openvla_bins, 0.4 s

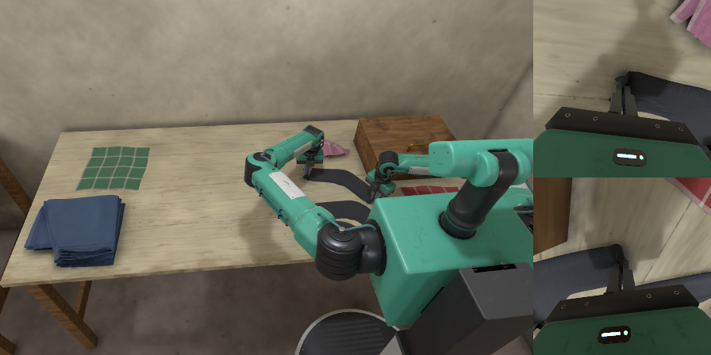R 447 85 1509, -3 67 74, 60 60 -53, 4. L 178 -24 1596, -2 67 74, 100 -1 4, 3. Base. Camera 1169, 3 -67 -74

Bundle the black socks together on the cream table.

128 123 122 128 128 128 1 129 123 122 128 128 128 0 128 128 128
